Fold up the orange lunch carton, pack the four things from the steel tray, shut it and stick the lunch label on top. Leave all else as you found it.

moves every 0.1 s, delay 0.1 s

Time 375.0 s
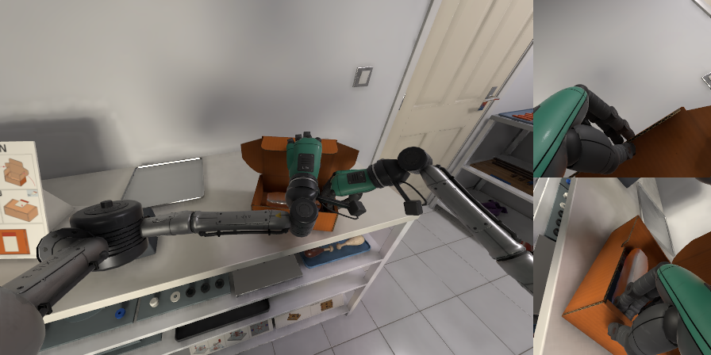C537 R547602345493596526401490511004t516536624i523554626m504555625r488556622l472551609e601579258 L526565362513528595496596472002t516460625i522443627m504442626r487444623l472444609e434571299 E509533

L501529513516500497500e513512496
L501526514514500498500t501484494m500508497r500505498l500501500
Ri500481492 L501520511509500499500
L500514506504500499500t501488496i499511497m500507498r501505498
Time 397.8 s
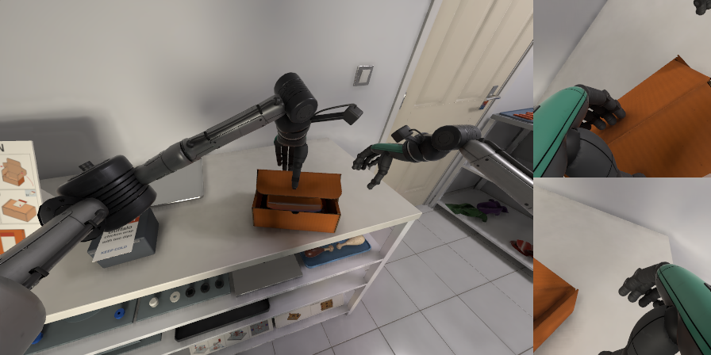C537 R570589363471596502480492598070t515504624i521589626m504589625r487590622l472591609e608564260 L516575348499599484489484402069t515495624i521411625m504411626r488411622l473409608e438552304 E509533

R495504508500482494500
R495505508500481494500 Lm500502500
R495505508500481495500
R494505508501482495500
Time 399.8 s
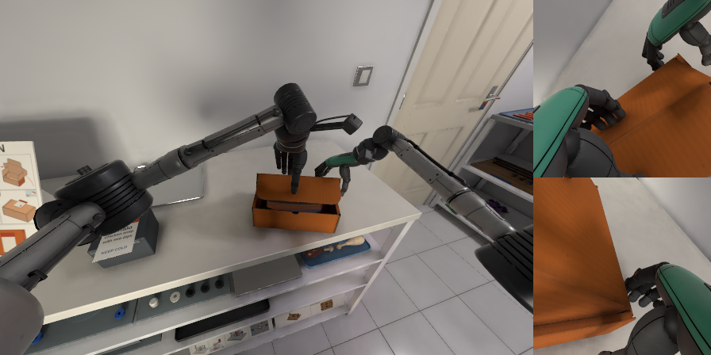C537 R550605369491599490425500566070t515504624i521589626m504589625r487590622l472591609e587563278 L516579347499600493490493401068t515495624i521413625m504412625r488414622l473412609e435555304 E509533

L500508498513500498500t500491500i500504500
L500508499513500499500t500494500i500503500m500502500
L500508500513500499500i500503500m500503500r500501500l500501500
L500509500513500498500t500495500i500505500r500503500l500502500e490504497
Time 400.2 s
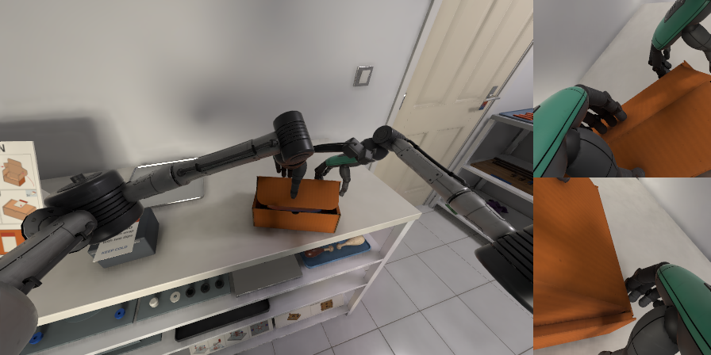C537 R550605369491599490425500566070t515504624i521589626m504589625r487590622l472591609e587563278 L516582347501599513490513401059t515489625i521416625m504415625r488418622l473416609e431558302 E509533

L499509499513500498500t501494500m500502500l500503500
L500507500513500499500t501494499m500502500r500503500
L500507501512500499500t501494499i500503500m500503500r500503500l500503500
L500506501511500498500t500494500i500504500m500504500r500504500l500503500
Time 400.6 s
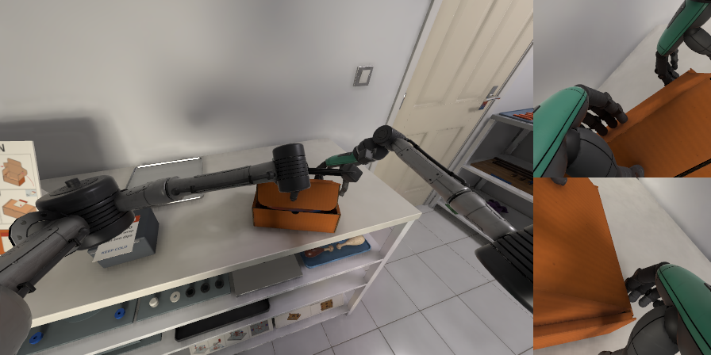C537 R550605369491599490425500566070t515504624i521589626m504589625r487590622l472591609e587563278 L516584347503595531490531406052t515486624i521420625m504417625r488421622l473419609e428560301 E509533

L500506501510500499500t500494500i500505500l500503500
L500506501508500499500m500503500r500503500l500503500
L499509499508500499500t501494500i500504500m500503500r500503500l500503500
L499512496508500499500t501496500
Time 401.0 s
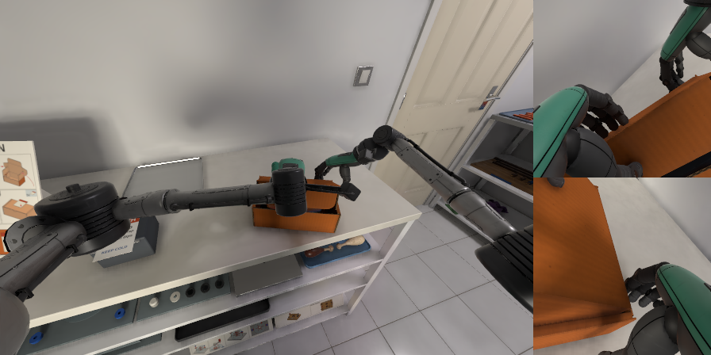C537 R550605369491599490425500566070t515504624i521589626m504589625r487590622l472591609e587563278 L516586347505590543491543410046t515483624i521423625m504421625r488425622l473423609e426562300 E509533

L499513493507500499500t500499500i500501500m500499500r500499500l500499500
L499514493506500500500t500501500i500499500m500498500r500498500l500497500
L500510496504500500500
Ll500499500
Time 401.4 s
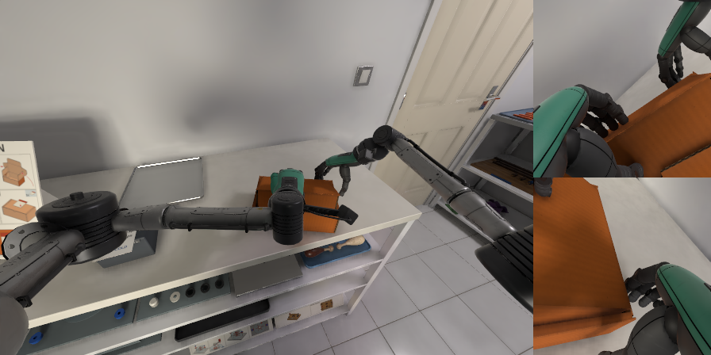C537 R550605369491599490425500566070t515504624i521589626m504589625r487590622l472591609e587563278 L516590345505586551491551415051t515486625i521421626m504420625r488423622l473422609e425565298 E509533

L500502500i500501500
hold
Lt500501500i500498500m500497500r500498500l500497500
L502498500495500501500t500507500i500492500m500491500r500489500l500492500
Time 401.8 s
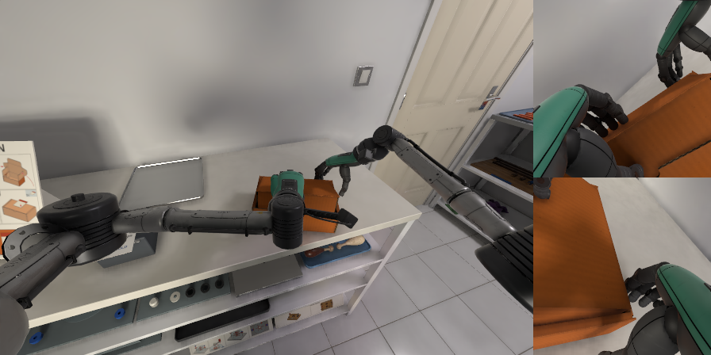C537 R550605369491599490425500566070t515504624i521589626m504589625r487590622l472591609e587563278 L516590345505586551491551415052t515486625i521420626m504419625r488422622l473421609e425565298 E509533

L505495500490500501500t500509500i500491500m500492500e507493505
L507493500487500501500t500507500m500497500r500493500l500496500e509491506
L506493498487500502500t500502500i500499500
L503495494490500501500l500499500
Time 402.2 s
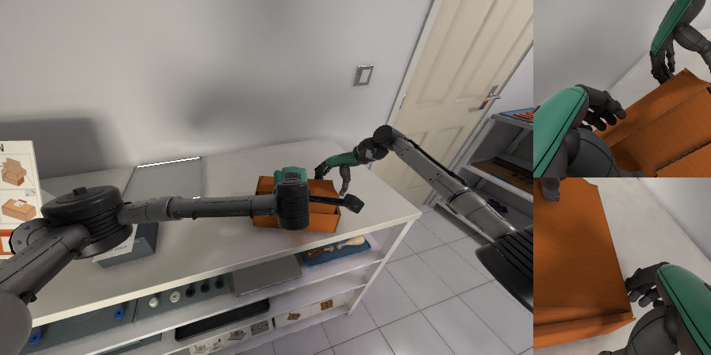C537 R550605369491599490425500566070t515504624i521589626m504589625r487590622l472591609e587563278 L517589344504592538491538408067t515494625i521412626m504412625r488412622l473414609e427563299 E509533

L501499490494500501500
L499505488496500501500
L498509488495500500500l500499500
L498514489495500500500l500499500
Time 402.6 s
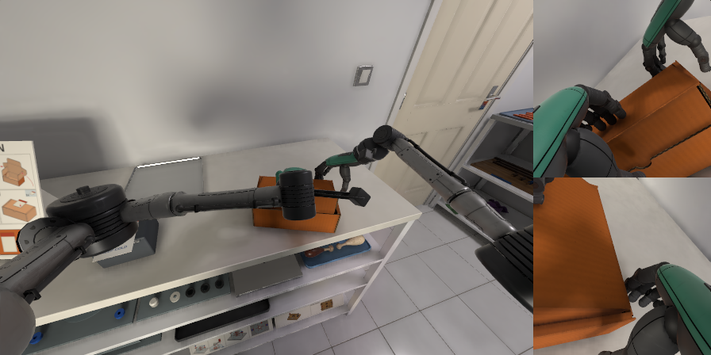C537 R550605369491599490425500566070t515504624i521589626m504589625r487590622l472591609e587563278 L518590339503596528490528405068t515493625i521411626m504410626r488412622l473412609e429563300 E509533

L499517492495500501500i500502500m500504500l500498500
L499518494495500501500i500502500m500505500
L500516496495500501500
L500510498m500505500
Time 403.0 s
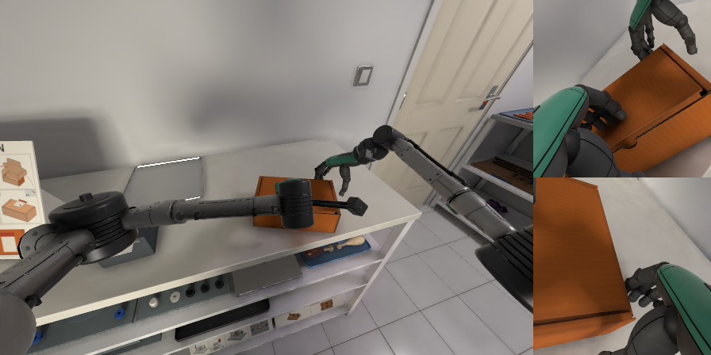C537 R550605369491599490425500566070t515504624i521589626m504589625r487590622l472591609e587563278 L517596336502597523490523403066t515493625i521413626m504411625r488412622l473410609e429566299 E509533

hold
Lm500505500
hold
R501496501 L499499499m500505499
R506480504 L494482498e495490502
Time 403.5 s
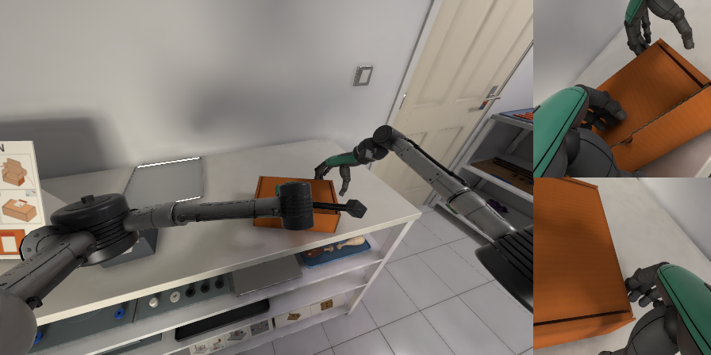C537 R550605369491599490425500566070t515504624i521589626m504589625r487590622l472591609e587563278 L518597336502598521490522403066t515493625i521413626m504412625r488412622l473410609e429567299 E509533

R512464506500501500500t500503500i500499500m500497500r500497500l500497501 L487465498e489483503
R520461503501506499500t500509500i500493500m500492500r500492500l500492501 L474463504m500499501e477483499
R526470498501512498500t500512500i500489500m500488500r500488500l500488500 L463474511499500500500m500497501e466486494
R528482493501516498500t500511500i500489500m500488500r500488500l500490499 L456482517
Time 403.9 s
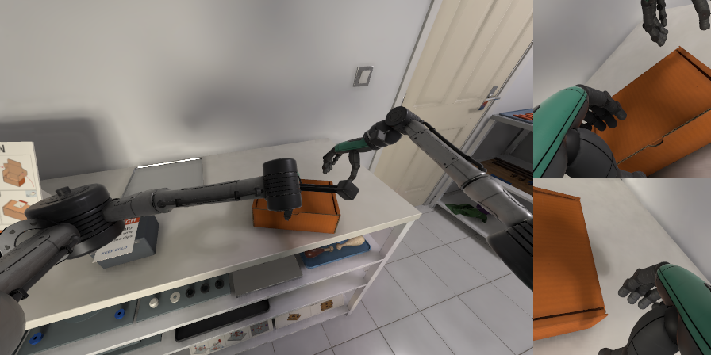C537 R558591371491599491431500573056t515512624i521583626m504582625r487582622l473582610e591557278 L507585338502598521490521403064t515493625i521414626m504415625r488412622l473410609e420560298 E509533

R528491491500517498500t500510500i500489500m500488500r500488500l500491499 L455486518
R528495489500518498500t500509500i500488500m500488500r500488500l500489500 L454488518502500500500m500499500
R527496489501518498500t500509500i500487500m500488500r500488500l500487500 L454490518504500499500t500499500i500502500m500503500r500502500l500502500
R526496489501517498500t500510500m500495500r500494500l500495500 L455493517509499499500t500493500i500508500m500509500r500508500l500507500
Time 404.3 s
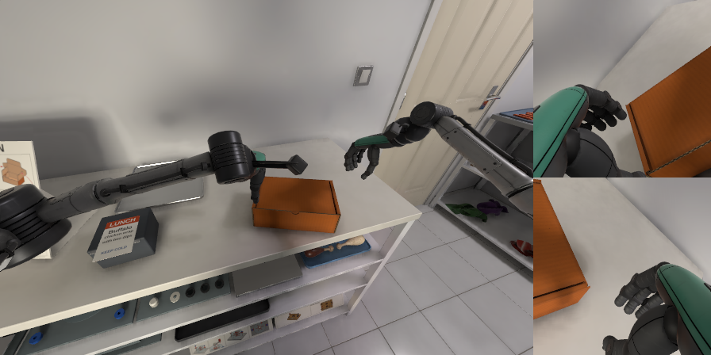C537 R570588367493600495453501588029t515523625i521568626m504567625r487567622l472569609e603558269 L488579345503597523490523403065t515493625i521414626m504414625r488413622l473411609e402556289 E509533

R526496488500517497500t500509500i500493500m500495500r500495500l500495500 L457497515514499499500t500489500i500511500m500512500r500511500l499511500
R527496489501517497500t500503499i500496499l500498500 L463500512517498498500t500490500i500511500m500505500r500511500l499510500e466494468
R527497489501517498500t500501500l500498500 L468502510518498498500t500496500i500505500m500505500r500505500l500504500
R527496489500517498500t500503499i500498499l500499500 L471503509518499498500t500497500i500503500r500503500l500503500
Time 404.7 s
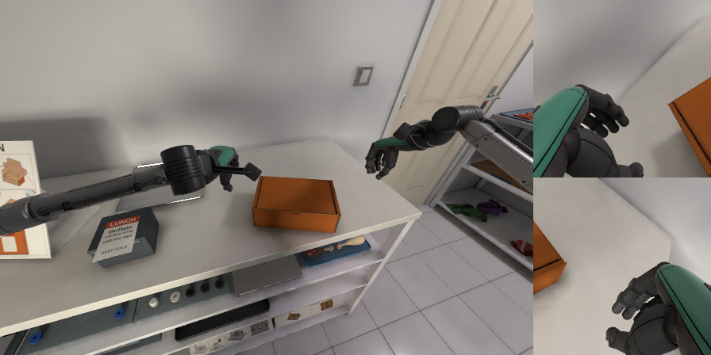C537 R582586362495600498477501597016t515530624i520561625m504562625r487562622l472564609e610558261 L471578352504589545493545411043t515483625i521426626m504424626r488425622l472423609e388554276 E509533

R527495489500518498500t501509498i500496499m500498499 L472504509518499498500t500497500
R527496489501518497500t500501500i500501501m500499500 L472505509518498498500t500496499i500503499
R526497489501517497500t500504499i500499500m500498499e511493485 L472505509518498499500t500498500i500500499
R524496490500515498500t499497501i501502500m500501500 L472504510518498499500i500499500
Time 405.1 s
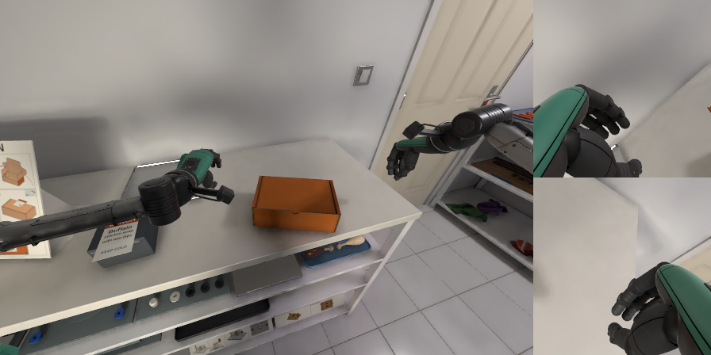C537 R592585358498600500500500600010t516535623i521560625m504561625r487562622l472564609e614557256 L461579356504576565495565424038t515480624i521428625m504426626r488426622l472424609e382553267 E509533

R521496492500513498500i500501500 L472504510518499498500
R513499495500508499500 L473505509517499498500
L477504508515499499500
L487502505509499500500
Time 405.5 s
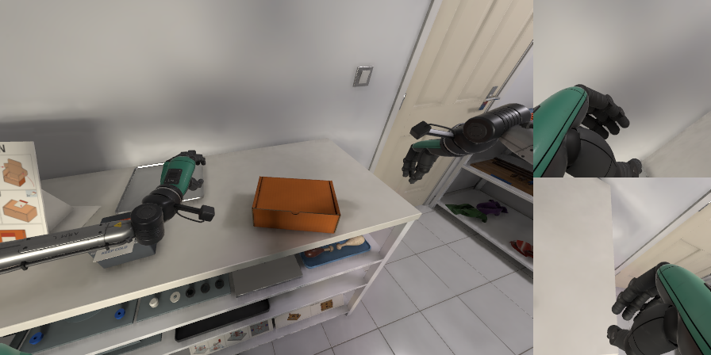C537 R599584355500600500516500599013t515533624i521561625m504562625r487562622l472564609e617555252 L449581360504558582497582442039t515480625i521426625m504427626r488426622l472424609e379552260 E509533

hold
hold
hold
hold
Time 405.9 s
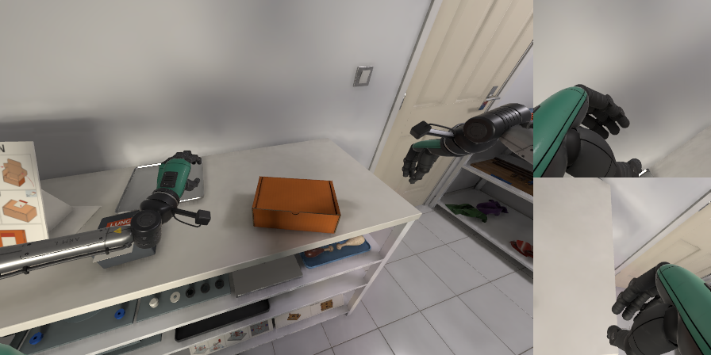C537 R599584355500600500515500599013t515533624i521561625m504562625r487562622l472564609e617555252 L447581361504553585497585447039t515480625i521426625m504426626r488426622l472424609e378553259 E509533

hold
R499499500
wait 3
B498499505
B490495516
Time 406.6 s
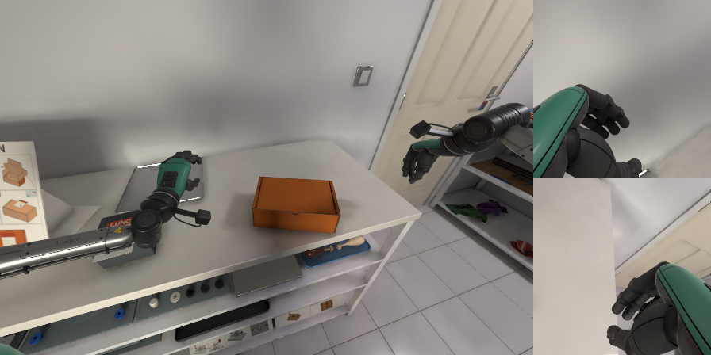C537 R599584355500600500515500599013t515533624i521561625m504562625r487562622l472564609e617555251 L447581361504553584497585447039t515480625i521426625m504426626r488426622l472424609e378553259 E509533

B480490531
B471485546
B465481558
B460477566
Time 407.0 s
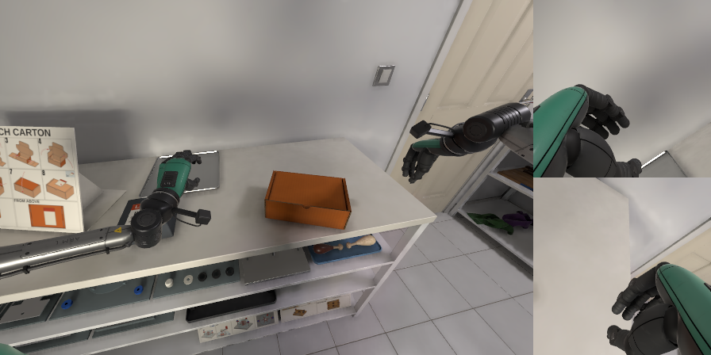C537 R599584355500600500515500599013t515533624i521561625m504562625r487562622l472564609e618555251 L447581361504553584498585447039t515480625i521426625m504426626r488426622l472424609e379553259 E509533

R501500500 B458476570
B459477568
B463480562
B469483551
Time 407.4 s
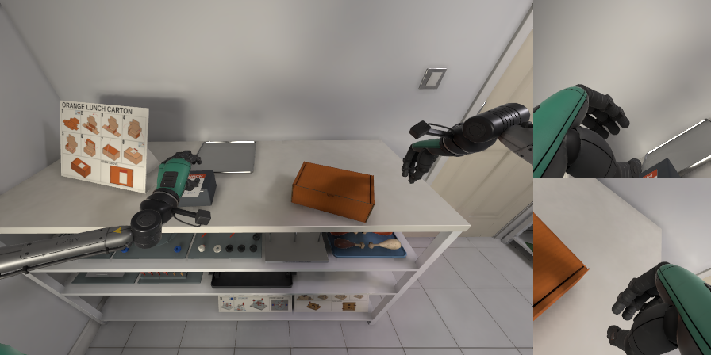C537 R599584356500600500515500599013t515533624i521561625m504562625r487562622l472564609e617555252 L447581361504553585497585447039t515480625i521426625m504426626r488426622l472424609e378553260 E509533

B477488538
B487493521
hold
hold
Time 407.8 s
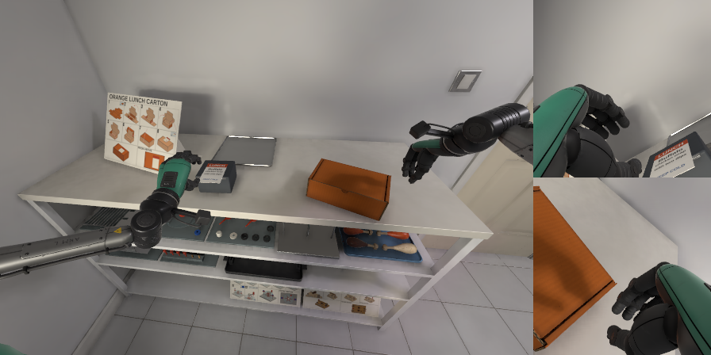C537 R599584356500600500515500599013t515533624i521561625m504562625r487562622l472564609e617556253 L447580361504553585497585447039t515480625i521426625m504426626r488426622l472424609e378553261 E509533

hold
hold
hold
hold
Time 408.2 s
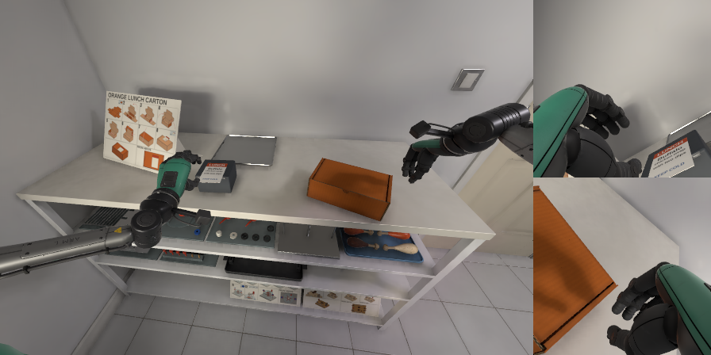C537 R599584356500600500515500599013t515533624i521561625m504562625r487562622l472564609e617555252 L447581361504553584497585447039t515480625i521426625m504426626r488426622l472424609e379553259 E509533

hold
hold
hold
hold
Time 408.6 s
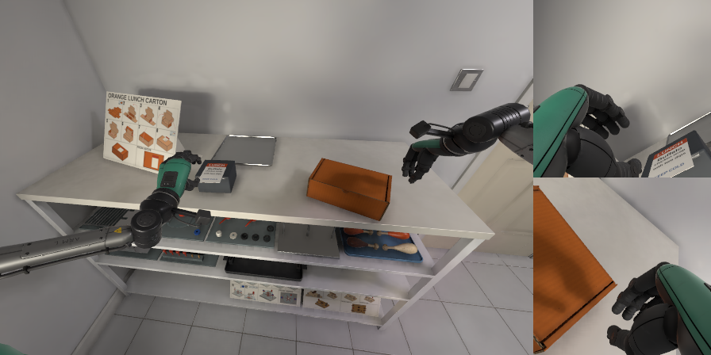C537 R599584356500600500515500599013t515533624i521561625m504562625r487562622l472564609e617555252 L447581361504553584497585447039t515480625i521426625m504426626r488426622l472424609e378553259 E509533

L503519502
L506539507500501500500
L507544514
L505535519500501500500
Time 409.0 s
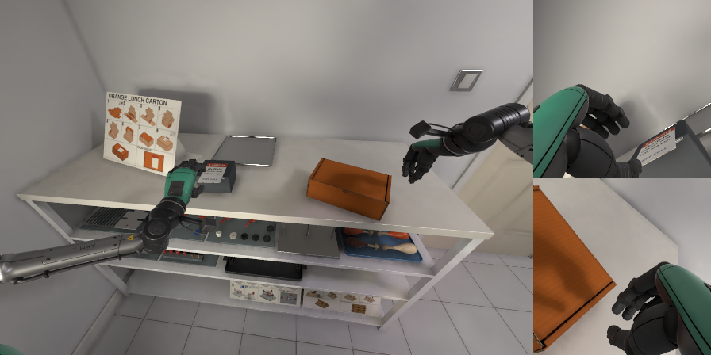C537 R599584356500600500515500599013t515533624i521561625m504562625r487562622l472564609e617555252 L449593365505553584497585447039t515480625i521426625m504426626r488426622l472424609e382560263 E509533

L504520521
L503508520
L501501512
L500500504
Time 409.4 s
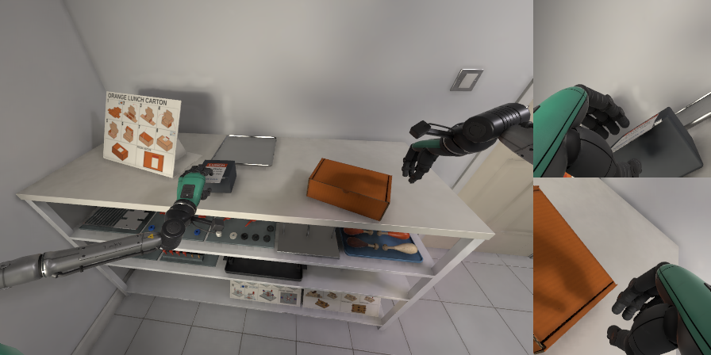C537 R599584356500600500515500599013t515533624i521561625m504562625r487562622l472564609e617555252 L450599372505553584497585447039t515480625i521426625m504426626r488426622l472424609e386565267 E509533

hold
Lt500496500i500503500m500503500r500504500l500503500
Lt500494500i500505500m500506500r500506500l500505500
Lt500494500i500505500r500506500l500505500
Lt500494500i500505500m500506500r500506499l500505500
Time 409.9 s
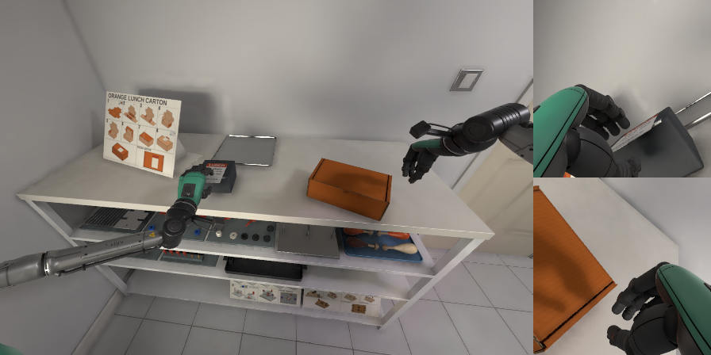C537 R599584356500600500515500599013t515533624i521561625m504562625r487562622l472564609e617555252 L450599372505553584497585447030t515476625i521430625m504431626r488430622l472428609e386565267 E509533

Lt500495500i500505500m500506500r500506500l500505500
Lt500495500i500505500m500506500r500506500l500505500
Lt500495500i500505500m500506500r500505500l500505500
L500499500t500495500i500505500m500506500r500506500l500505500
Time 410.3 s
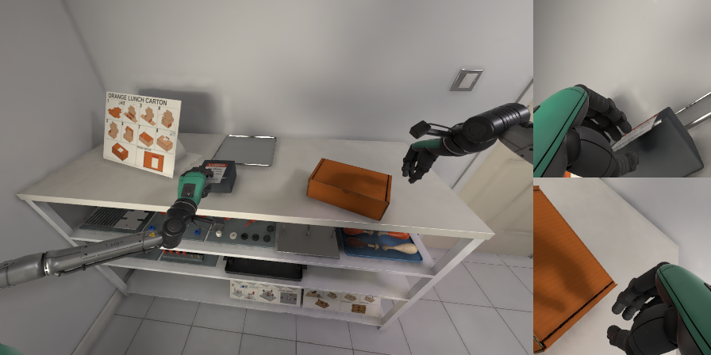C537 R599584356500600500515500599013t515533624i521561625m504562625r487562622l472564609e617555252 L450599372505553584497585447019t515470625i521435625m504437626r488437622l472433609e386565267 E509533

Lt500495500i500505500m500506500r500506500l500506500
Lt500494500i500505500m500506500r500505500l500505500
Lt500494500i500505500m500506500r500506500l500506500
Lt500494500i500506500m500501500r500506500l500506500
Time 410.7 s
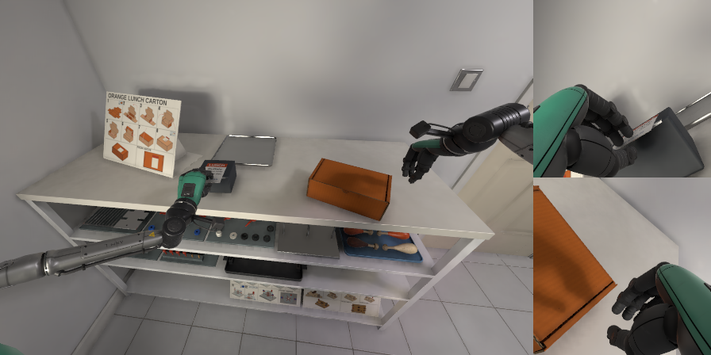C537 R599584356500600500515500599013t515533624i521561625m504562625r487562622l472564609e617555252 L450599373505553584497585447007t515464625i521441626m504444626r488444622l472440609e386565267 E509533

L500500500t500493499i500506500m500501499l500506500
L500496499t500495498i500502499m500504498r500504499l500505500
L500491497t501491497i499503498m500506498r500503499l500504500
L499485494t501490497i499503498
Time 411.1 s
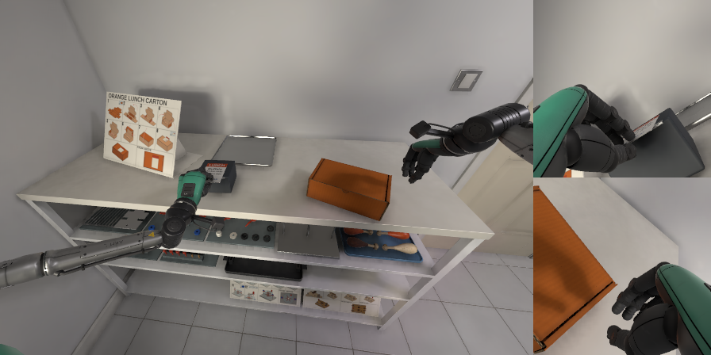C537 R599584356500600500515500599013t515533624i521561625m504562625r487562622l472564609e617555252 L450597372505553585497585447000t515461625i521446626m504445626r487448622l472448610e385564266 E509533

L499479489i500503499
L499475485i500504498m501502499r501502499
L499474482t500494498i500505498
L499473479
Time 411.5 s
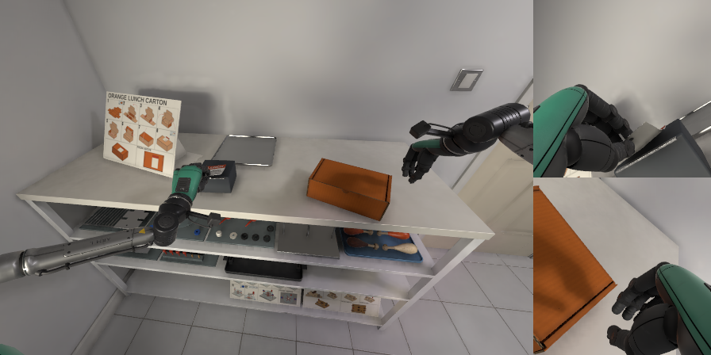C537 R599584356500600500515500599013t515533624i521561625m504562625r487562622l472564609e617555252 L450589367505553585497585447000t515458624i521445625m504447626r488451621l472449609e382559263 E509533

L499474478
L499483486
L500494495
L500499500
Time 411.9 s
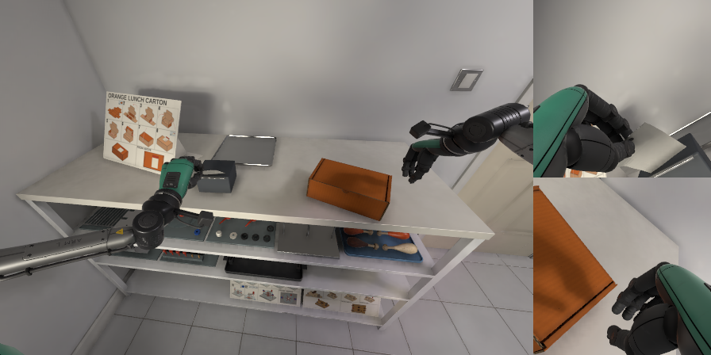C537 R599584356500600500515500599013t515533624i521561625m504562625r487562622l472564609e617555252 L449580360505553584497585447000t515458624i521446625m504447626r488451621l472449609e379554259 E509533

hold
hold
hold
L520492500e507507513
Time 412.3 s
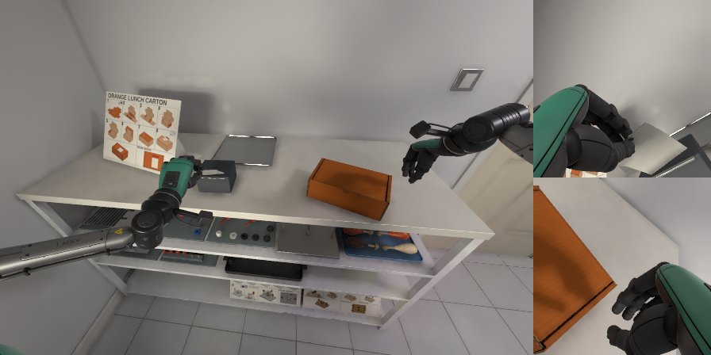C537 R599584356500600500515500599013t515533624i521561625m504562625r487562622l472564609e617555252 L449580360505553584497585447000t515458624i521446625m504447626r488451621l472449609e379554259 E509533

L540485502e516516526
L550483503501501500500
L551487502502503500500
L550494501503505499500
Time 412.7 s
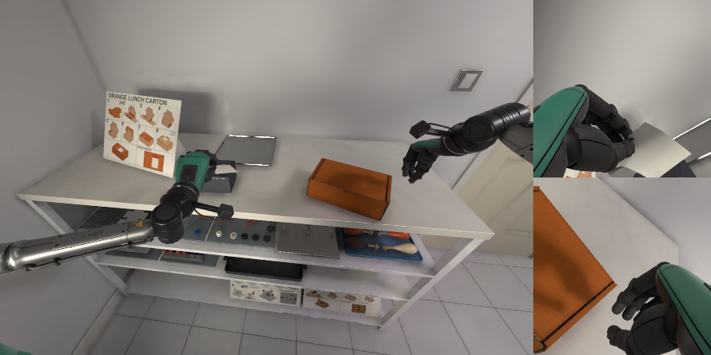C537 R599584356500600500515500599013t515533624i521561625m504562625r487562622l472564609e617555252 L465575361506553585496585448000t515458624i521446625m504447626r488451621l472449609e387562270 E509533

L550499501504506499500
L550502502504506499500e531520523
L550502502505507498500e531517522
L550502502505508498500e532516519
